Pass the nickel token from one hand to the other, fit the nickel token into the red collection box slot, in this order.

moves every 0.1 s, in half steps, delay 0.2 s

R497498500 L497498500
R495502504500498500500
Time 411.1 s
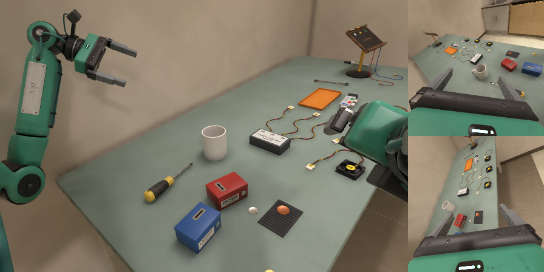C531 R552553321524554581581535453110e510585214 L446550429589545506485542411110e373599375

R491508508500494497500
R485518516499488494500
R479532527499482494496
R472544539499476492500
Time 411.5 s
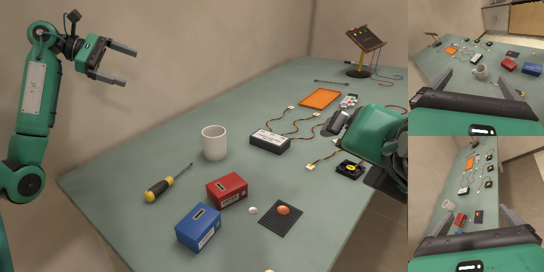C531 R552554322523554581582535454110e509585214 L446550429589545506485542410110e373599375

R465556549499470489491
R463560552497468488500
R461562551497466488488
R462564549499466489500
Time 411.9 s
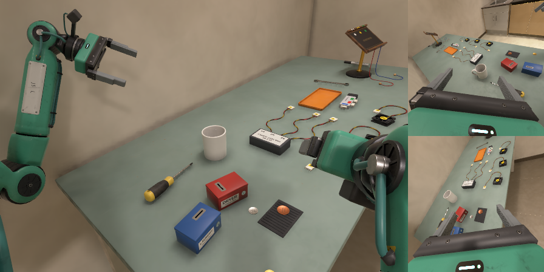C531 R546565332510554584592528471097e508586215 L446550429589545506485542410110e373599375

R464566548499466489488
R462566549497466488500
R464566548497466488488
R465568546499466489500
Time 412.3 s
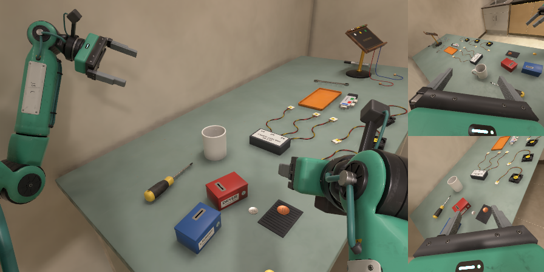C531 R538579343494555583598519495073e510587218 L446550429589545506485542411110e373599375

R466568544499466489489
R467568543497466488500e514512548 L497498498
R467568543497466488494
R467572540496466489500
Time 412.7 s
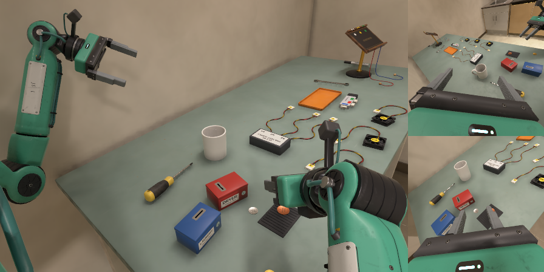C531 R531594354478558579598510519050e514588224 L446550429589545506485542410110e373599375

R469574537497468490500
R473568532497474490500
R478558526499480492500
R483544519499486494500
